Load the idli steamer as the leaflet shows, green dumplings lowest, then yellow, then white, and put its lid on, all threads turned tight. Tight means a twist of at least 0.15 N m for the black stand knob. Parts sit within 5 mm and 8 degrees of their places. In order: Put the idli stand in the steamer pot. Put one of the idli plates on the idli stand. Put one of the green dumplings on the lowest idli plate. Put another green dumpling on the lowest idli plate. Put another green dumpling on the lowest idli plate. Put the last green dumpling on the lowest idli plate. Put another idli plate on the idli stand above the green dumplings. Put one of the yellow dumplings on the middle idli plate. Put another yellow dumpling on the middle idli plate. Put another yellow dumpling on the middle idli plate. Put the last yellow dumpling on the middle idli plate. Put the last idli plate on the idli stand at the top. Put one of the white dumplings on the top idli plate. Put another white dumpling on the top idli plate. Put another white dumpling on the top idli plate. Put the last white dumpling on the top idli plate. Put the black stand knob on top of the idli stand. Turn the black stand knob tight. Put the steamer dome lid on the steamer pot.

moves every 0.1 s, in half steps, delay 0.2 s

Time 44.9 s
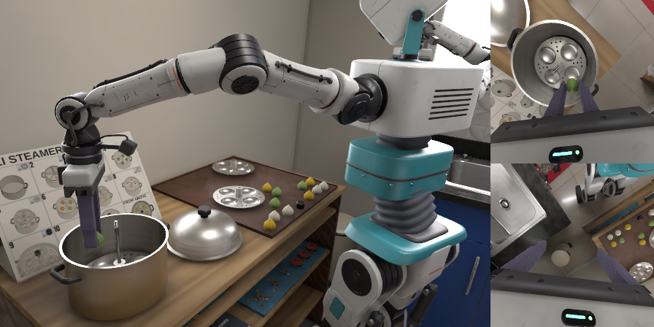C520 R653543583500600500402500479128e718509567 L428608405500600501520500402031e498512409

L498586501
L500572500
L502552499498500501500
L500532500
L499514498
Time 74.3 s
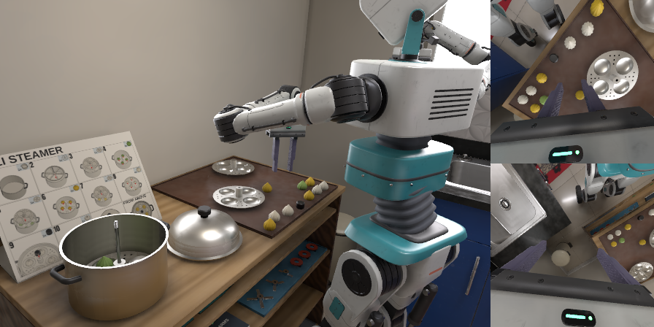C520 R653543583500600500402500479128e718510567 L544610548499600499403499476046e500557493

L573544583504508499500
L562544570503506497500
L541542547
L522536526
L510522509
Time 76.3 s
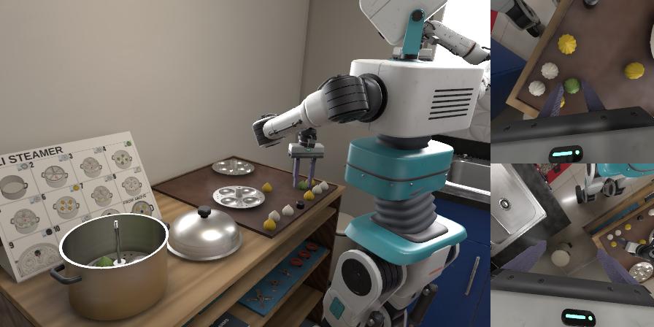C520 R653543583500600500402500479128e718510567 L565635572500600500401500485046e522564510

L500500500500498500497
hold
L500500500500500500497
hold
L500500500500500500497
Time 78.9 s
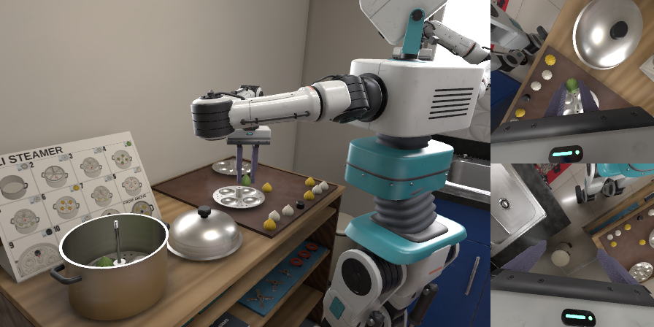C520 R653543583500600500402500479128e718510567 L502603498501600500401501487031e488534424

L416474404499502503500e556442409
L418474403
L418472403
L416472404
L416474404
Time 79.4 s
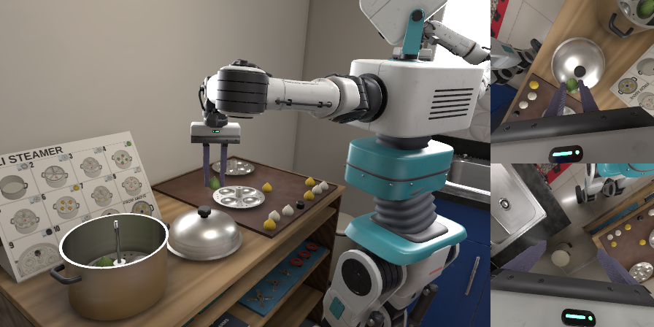C520 R653543583500600500402500479128e718510567 L477595468500600500401500487031e504518400

L418476403498502501500
L418478403e523494481
L416482404
L420488407
L428498413
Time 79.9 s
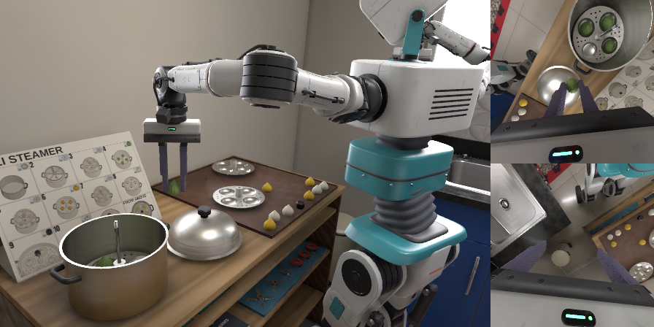C520 R653543583500600500402500479128e718510567 L457589444500600500401501488031e512514394

L443512433
L463522460
L483522482
L494510496
L500502500
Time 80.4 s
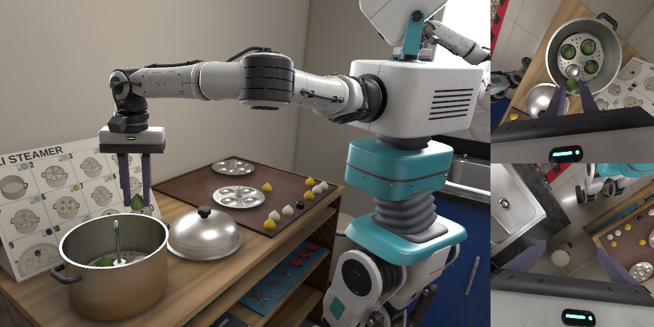C520 R653543583500600500402500479128e718510567 L444592428500600500401500488031e510515395

hold
hold
L500520500
L500542500
L499566503
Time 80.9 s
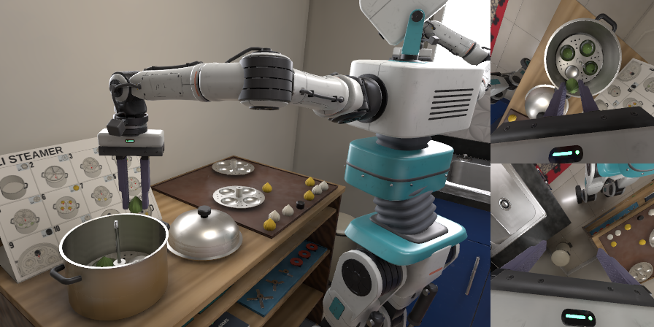C520 R653543583500600500402500479128e718510567 L444594428500600500401500488031e510515395

L499584503
L500594500
L500594500
L500586500
L500572500
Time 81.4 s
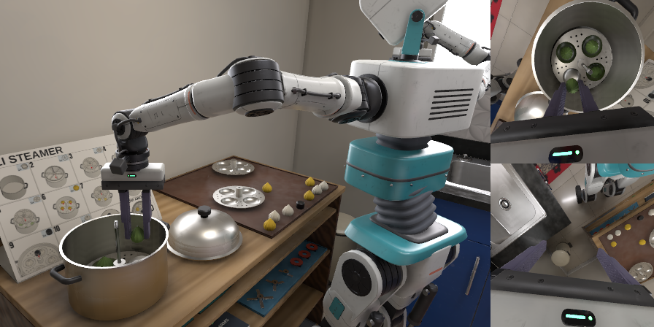C520 R653543583500600500402500479128e718510567 L444617428500600500401500488031e505519399

L499550498
L500532500
L500514500
hold
hold
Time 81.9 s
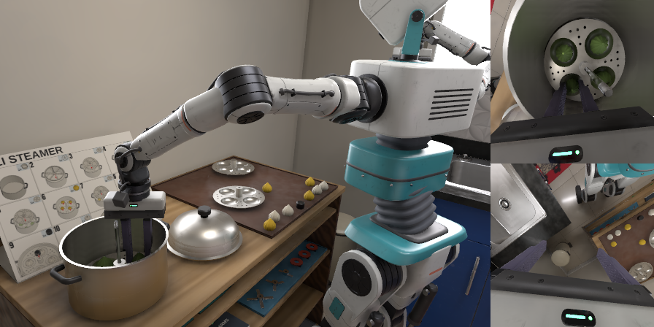C520 R653543583500600500402500479128e718510567 L444629428500600500401500488031e502522402

hold
L500500500500502500515
hold
hold
hold
hold
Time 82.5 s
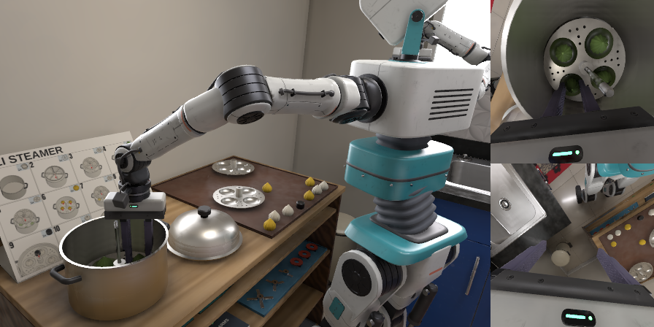C520 R653543583500600500402500479128e718510567 L444629428500600500401500489046e502522402

hold
L500478500
L500452500
L500422500500498500500
L501400504e527484474
L501386508502496499500
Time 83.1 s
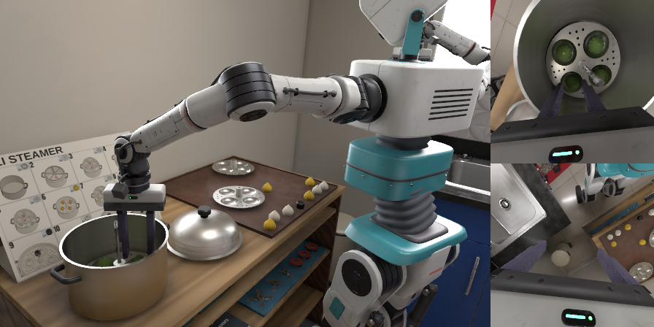C520 R653543583500600500402500479128e718510567 L444619428500600500401500489046e505519399

L499382515502494499500
L498382526499492498500
L499386540499492498500
L499406564499492498500
L499432585500492500500
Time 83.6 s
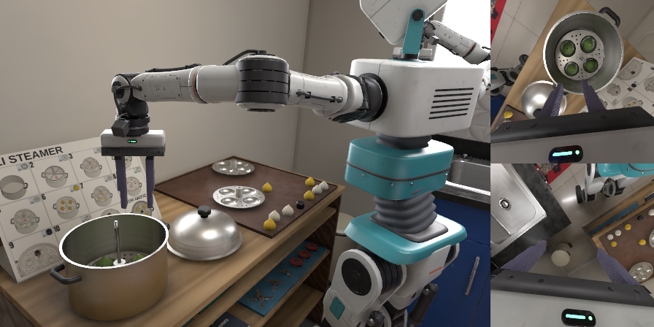C520 R653543583500600500402500479128e718510567 L443587434500600500401500483046e508516396

L498470604500490500500
L500504618499490498500
L510528621501488497500
L523536617502488499500
L538536612500490500500
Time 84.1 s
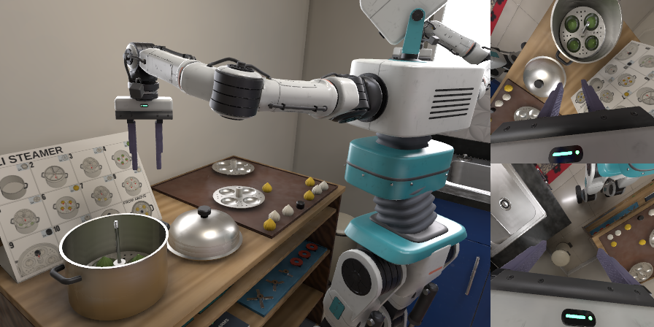C520 R653543583500600500402500479128e718510567 L444581463500600500404500473046e496524410

L548538610500490500500
L557538605502488499500
L563538599502488499500
L570538594500488500500
L578538592500488500500
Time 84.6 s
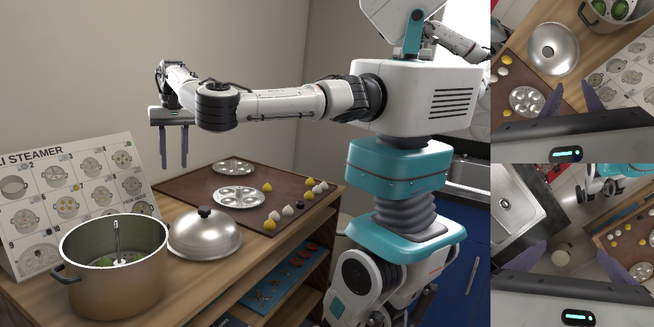C520 R653543583500600500402500479128e718510567 L458591492500600500407500463046e488534425

L581536589502490499500e488530557
L582536584502490499500e490526563
L582538584502490499500
L582540584502490499500
L583544582500492500500
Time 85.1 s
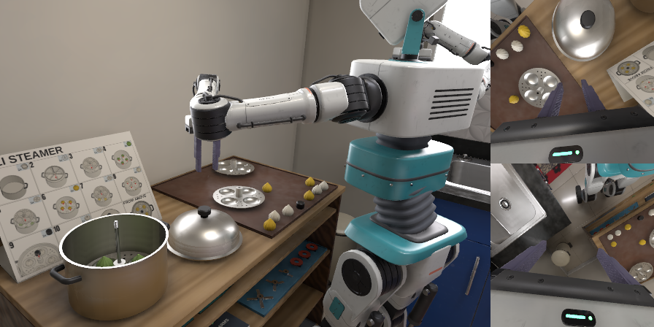C520 R653543583500600500402500479128e718510567 L480601517500600500411500454046e485543443

L580548578500494500500
L571552571502494499500
L558552558502494499500
L538546538
L519534519
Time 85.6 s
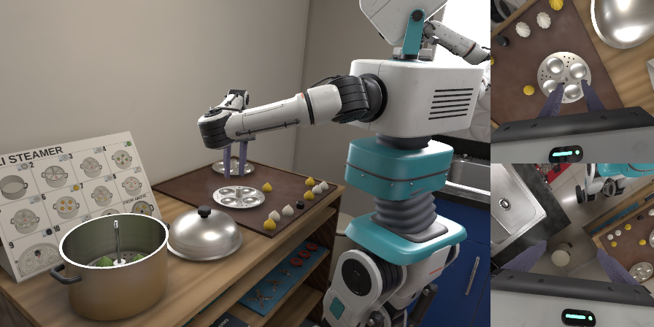C520 R653543583500600500402500479128e718510567 L501616539500600499415500448046e488554464

L506518506
L501506502
hold
hold
L498522501
L496542501
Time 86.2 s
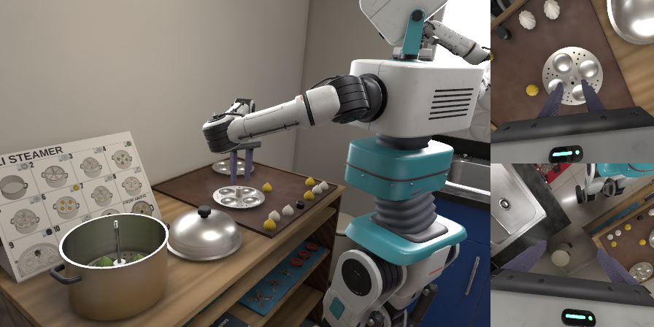C520 R653543583500600500402500479128e718510567 L502620540500600500415500448046e489557466

L498546501
L498538501
L500522500
hold
hold
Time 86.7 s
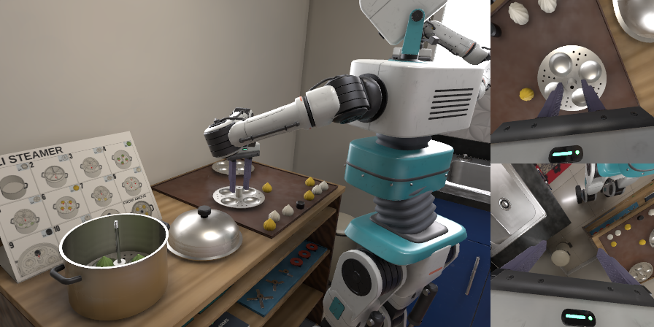C520 R653543583500600500402500479128e718510567 L502630540500600500415500448046e491560466

hold
L500500500500500500460
L500500500500500500460
L500500500500500500460
hold
L500500500500500500475
hold
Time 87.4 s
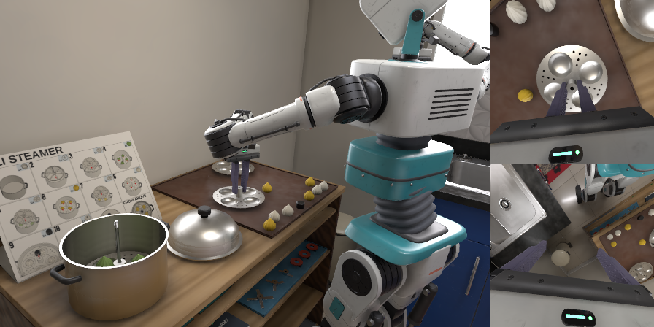C520 R653543583500600500402500479128e718510567 L502630540500600500415500448024e491560466

L500490500
L500474500
L495454491
L487438475500498500500
L473430452500494500500e478458453
L460432427500490500500
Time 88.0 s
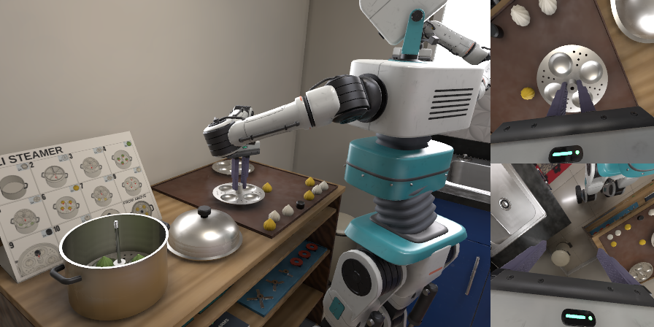C520 R653543583500600500402500479128e718510567 L501623539500600500415500448024e489557463

L452434409500486500500
L449438401500482500500
L447444400501480502500
L446450398499478503500
L444452397499476503500
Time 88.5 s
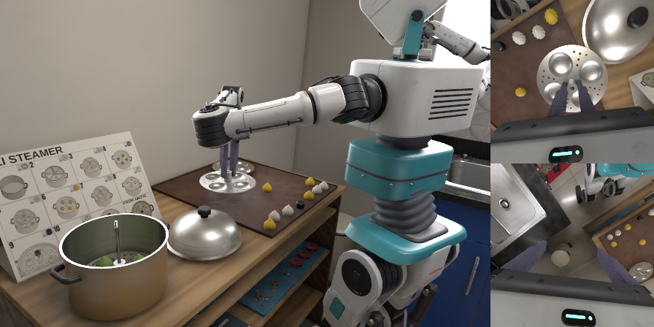C520 R653543583500600500402500479128e718510567 L489605516499600501422500437024e485543438

L442456393499476503500
L442462393501476502500
L442464393501474502500
L442466391499474503500
L442468391499474503500e553450438
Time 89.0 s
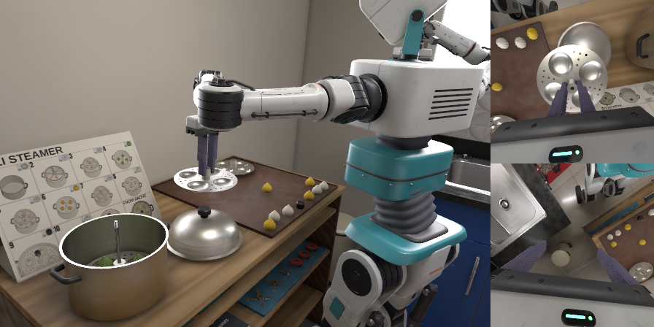C520 R653543583500600500402500479128e718510567 L474593487497600502439499421024e495524410

L442470391499474503500
L441472389499474503500
L441476389499476503500
L441478389499478504500
L441480389498478505500
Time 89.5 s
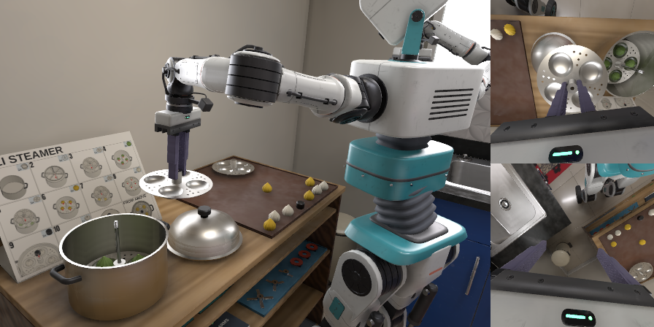C520 R653543583500600500402500479128e718510567 L457585456495600501460498408024e509512397

L438482388497480503500
L442490393498484501500
L448502404499488503500
L460512425499492503500
L476520455
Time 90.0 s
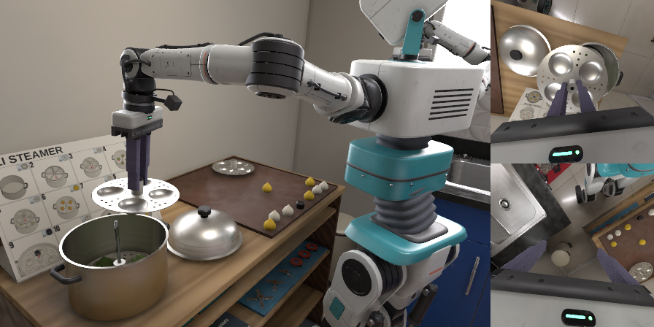C520 R653543583500600500402500479128e718510567 L442581426493600499477498403024e514510393

L489520480498498501500
L496510495
hold
hold
hold
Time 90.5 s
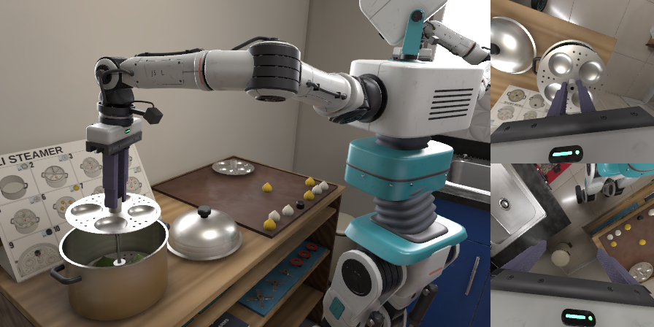C520 R653543583500600500402500479128e718510567 L437585417492600498481497402024e513511394

L501504504
L502508506501500502500
L501506504
hold
hold
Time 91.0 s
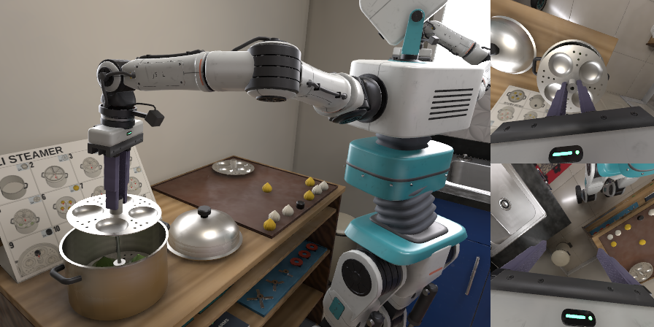C520 R653543583500600500402500479128e718510567 L437586417491600498481497402024e513511393

L499502498
L501502497
hold
L500500500
L500500500
hold
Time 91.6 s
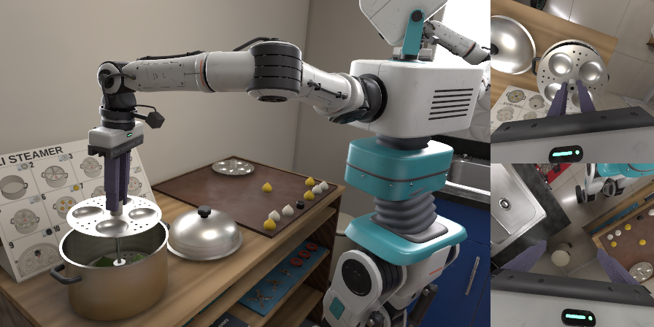C520 R653543583500600500402500479128e718510567 L437586417491600499481497402024e513511393

hold
L500506500
L500512500
L501514502
L503514501
L503516501
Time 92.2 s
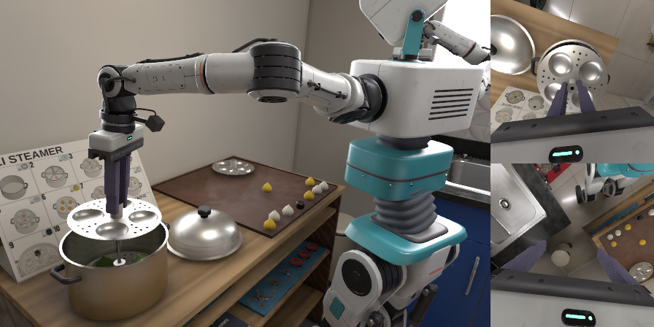C520 R653543583500600500402500479128e718510567 L437589417491600499481497402024e513511393

L503516501
L504510501
L504504501
hold
hold
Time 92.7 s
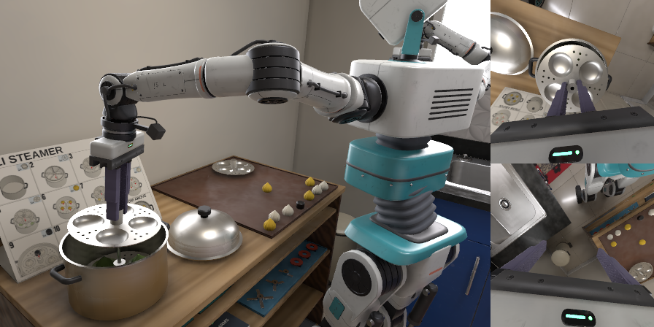C520 R653543583500600500402500479128e718510567 L437592417491600498481497402024e513512393

L500506500502502489500
L498512501504502480500
L498526501501500485500
L500540500
L502552499
L502560499
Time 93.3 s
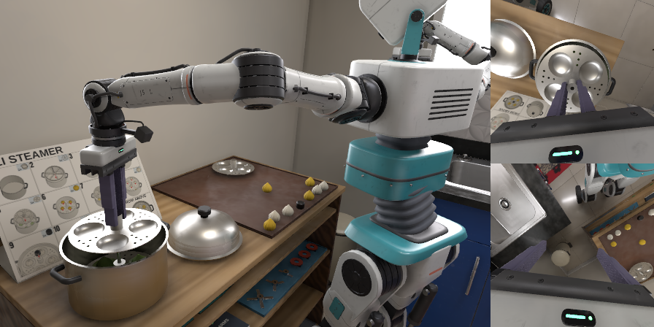C520 R653543583500600500402500479128e718510567 L436598417501600500480500402024e507515397

L501560502
L503554501
L502538499
L502524499
L502510499
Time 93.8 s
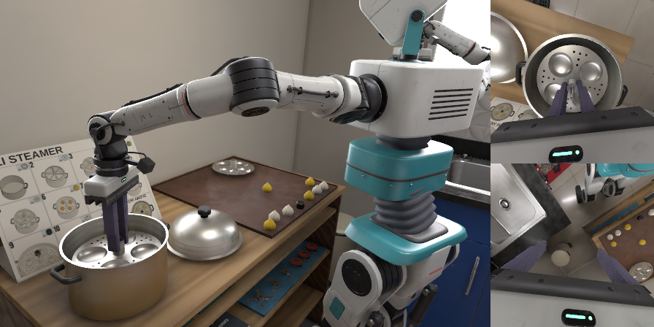C520 R653543583500600500402500479128e718510567 L436613417500600500480500402024e505518399

hold
hold
L503504501500500500522
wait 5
L500502500
hold
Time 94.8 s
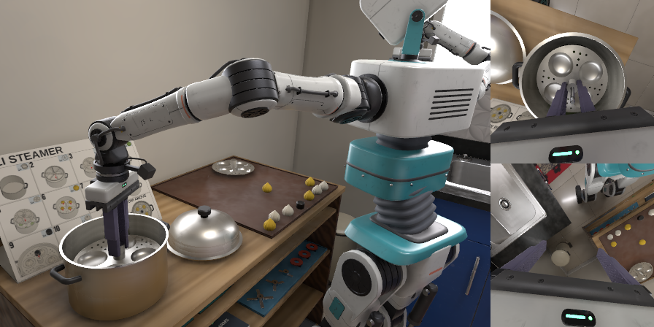C520 R653543583500600500402500479128e718510567 L437614417500600500480500402038e504519400

L500494500
L500476500
L500450500
L503420501499502498500e518488485
L508394504501504497500e519488483
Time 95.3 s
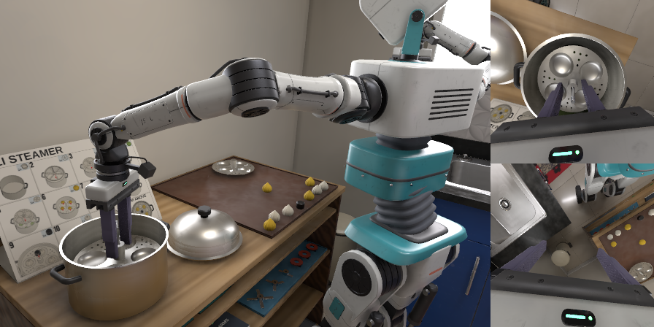C520 R653543583500600500402500479128e718510567 L437609417500600500480500402046e506517399

L519382506501508497500
L536382511499510496500
L560400522499510496500
L581426532498512494500
L601466542498512494500
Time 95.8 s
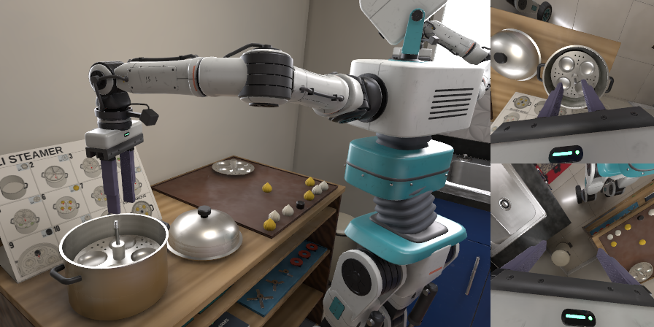C520 R653543583500600500402500479128e718510567 L443581419502600500474500403046e514511393

L613502552500514494500
L614526560500514494500
L610538568499514492500
L604546574499516492500
L596550577499516492500
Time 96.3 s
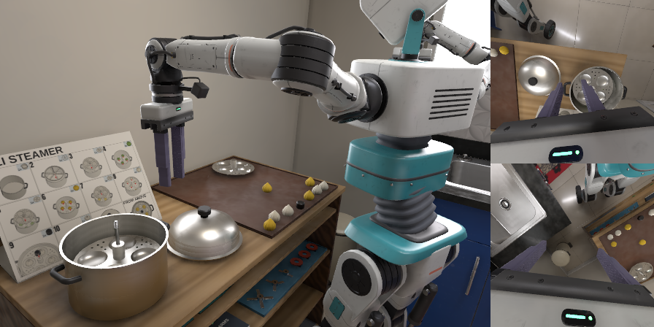C520 R653543583500600500402500479128e718510567 L471577433505600497462499407046e526506387

L593554580497516492500e468514513
L590558583497516492500
L584558585500516494500
L582560586500514494500
L580562585498514494500
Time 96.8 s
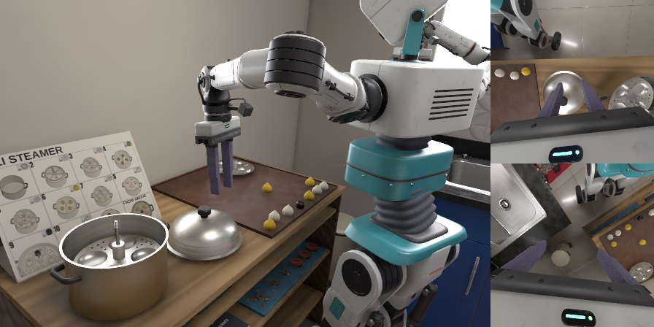C520 R653543583500600500402500479128e718510567 L496592454509599493449499414046e515510392

L578562585499514496500
L575564584501512496500
L574568580501510496500
L566570570499508496500
L554568560499506498500
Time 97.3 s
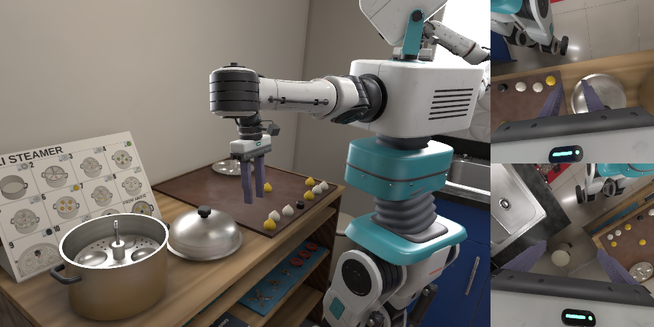C520 R653543583500600500402500479128e718510567 L517609478512599490438500421046e492530416

L534556539e486552558
L517540519502502499500
L504520507
L503506501
L500500500
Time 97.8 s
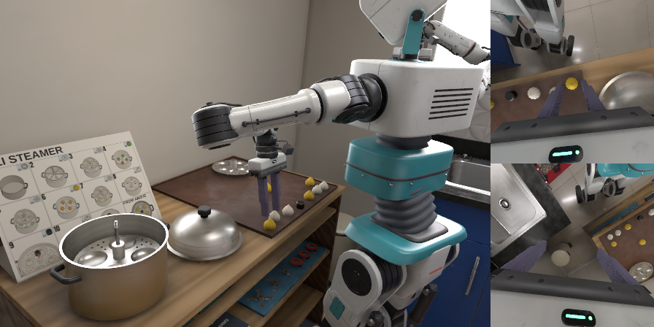C520 R653543583500600500402500479128e718510567 L528624489513598488435500424046e488544430

hold
L500504500
L500522500
L500542500
L500546500
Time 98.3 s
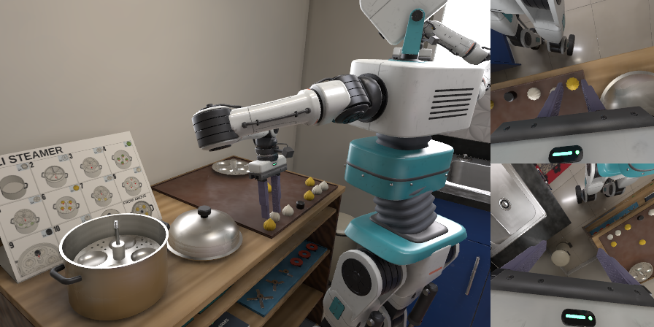C520 R653543583500600500402500479128e718510567 L528627489513599489435500424046e488545430

L500540500
L498524501
hold
hold
hold
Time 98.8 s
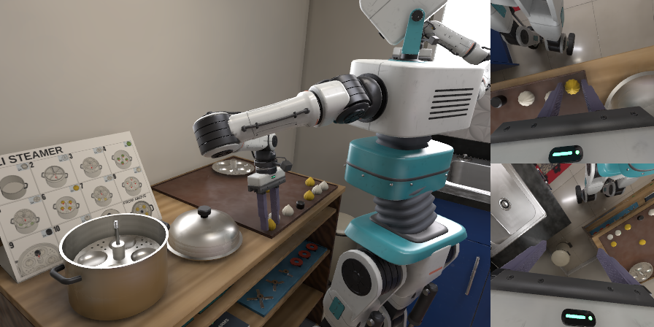C520 R653543583500600500402500479128e718510567 L528635489513599489435500424046e488548431

L500498500500500500497
hold
L500500500
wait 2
L500500500500500500497
hold
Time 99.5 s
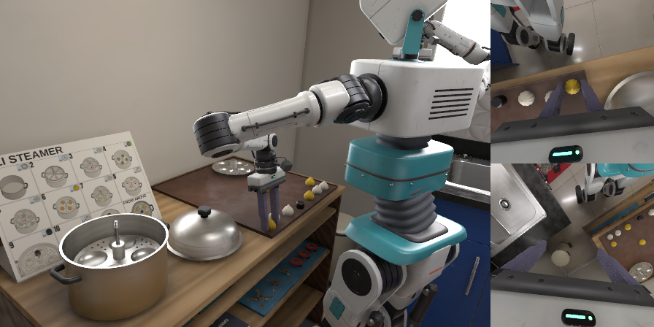C520 R653543583500600500402500479128e718510567 L528635489513599489435500424040e488548431

L500500500500500500497
hold
L500500500500500500497
hold
hold
L500492500
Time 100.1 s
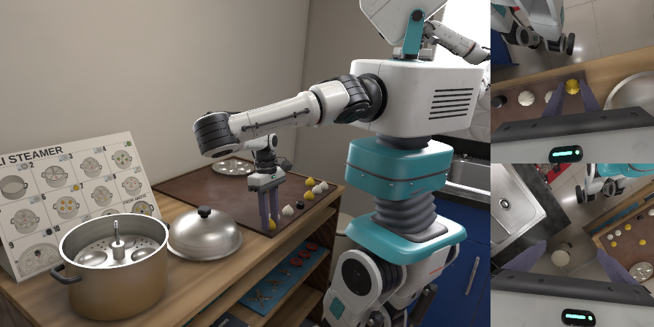C520 R653543583500600500402500479128e718510567 L528635489513599489435500424036e488548431

L500476500500500500497
L494460494
L482446483
L463442466500494500500
L441444446500488500497
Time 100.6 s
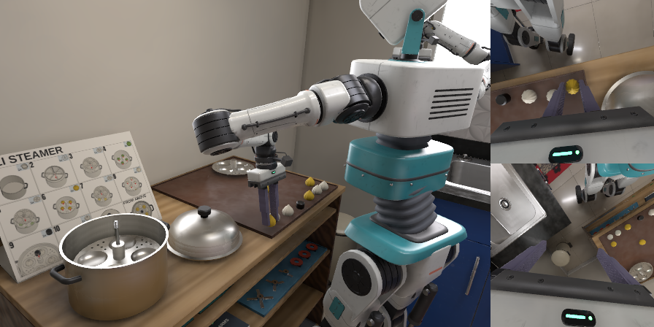C520 R653543583500600500402500479128e718510567 L527628488513599489435500424033e488543428

L424446433500484500496
L420450426499480498508
L417454425497476499508e558422421
L415456425498474501500
L415458425498472501500
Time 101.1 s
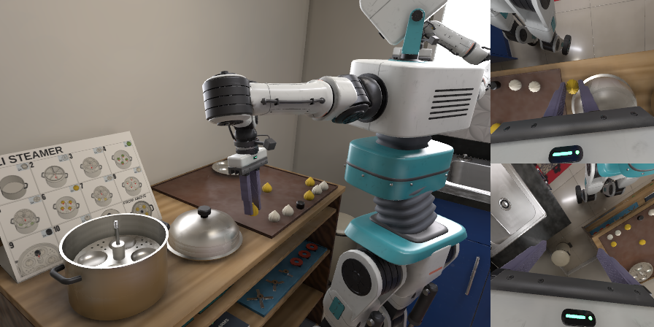C520 R653543583500600500402500479128e718510567 L508613472515598491447501415031e500519405

L415458423498470501500
L415456423498470501500
L415456423498472501500e534482476
L415456425501472502500e527492480
L417458425499472503500
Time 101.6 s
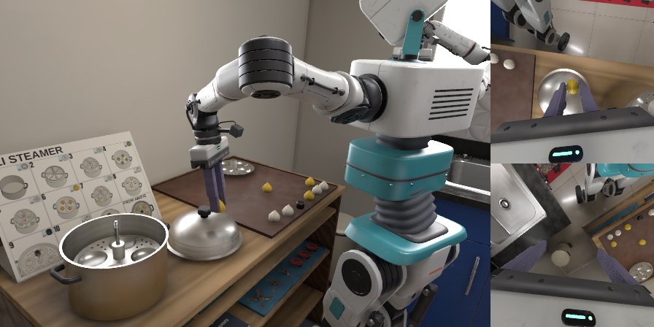C520 R653543583500600500402500479128e718510567 L482600448517598496474500403031e513508394

L417460423498474501500
L415462423498478501500
L416470427498480501500
L422486432498484501500
L442504448498490501500
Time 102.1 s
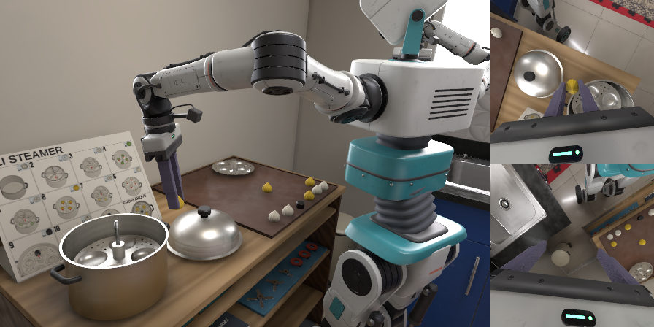C520 R653543583500600500402500479128e718510567 L461590429518598500496501400031e513508394

L467520471
L485522488
L494512496
hold
hold
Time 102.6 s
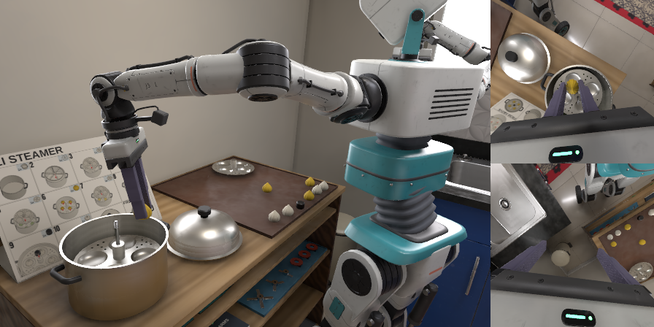C520 R653543583500600500402500479128e718510567 L450592419518598501503500400031e509511397

hold
hold
L500518500
L501540502
L501562502
L500576500
